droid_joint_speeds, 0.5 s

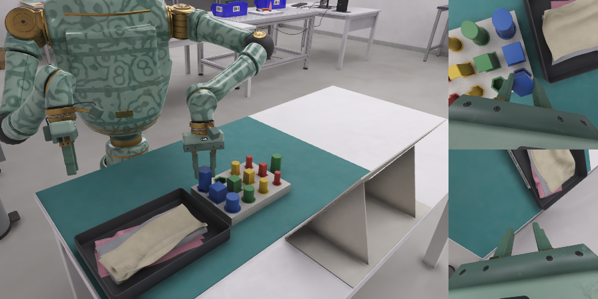R joints 41 17 -30 116 135 157 61, 496 -158 906, 34 0 -94, 94 0 34, 39. L joints 90 40 -105 103 86 -75 82, 522 180 834, 25 -4 -97, -16 -99 0, 36. Torso joints 296. Base. Camera 1296 -50 1367, -82 30 -49, 34 94 1

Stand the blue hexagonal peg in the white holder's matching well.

[0.00, 0.00, 0.00, 0.00, 0.00, 0.00, 0.00, 0.64, -0.03, -0.01, 0.00, -0.02, -0.04, 0.02, 0.00, 0.77, 0.000, 0.000, 0.000, 0.000]
